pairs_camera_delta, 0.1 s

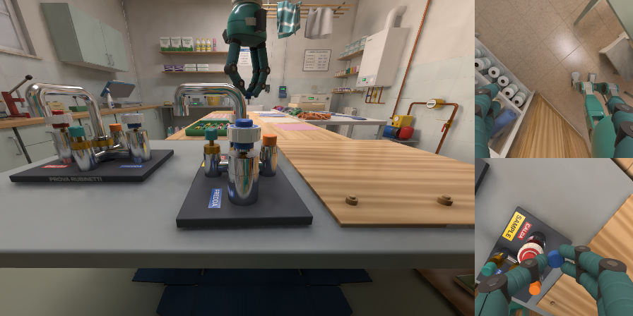R 23 -155 379, 3 93 37, 78 -25 58, 12, tips 0 -15 145, 12 14 146, -12 15 147. L -406 -17 -250, -1 94 34, 70 -24 68, 126, tips 0 75 145, 12 -74 147, -12 -74 147. Base. Head -46 20. Camera 1016, 0 -94 -34

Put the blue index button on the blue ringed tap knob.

R: position x=-62 y=+3 z=-13 rotation rx=-0.7 ry=-0.7 rz=+0.2 grip=-12 thumb thumb_x=+0 thumb_y=+12 thumb_z=-6 index index_x=+0 index_y=-9 index_z=-4 middle middle_x=+0 middle_y=-11 middle_z=-4 | L: position x=+0 y=+0 z=+0 rotation rx=+0.0 ry=+0.0 rz=-0.1 | base forward=+0 left=+0 turn_left=+0.0
